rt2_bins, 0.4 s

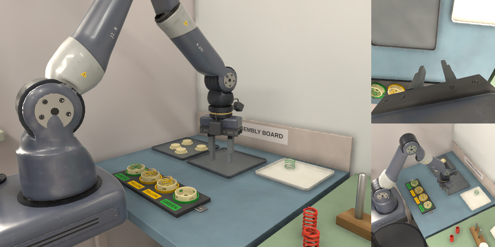R 485 -61 76, 0 1 -100, 36 -93 -1, 42. Base. Camera -101 -600 365, 63 74 -23, 76 -65 -4

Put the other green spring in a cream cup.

0 202 98 126 128 128 128 157 128 128 128
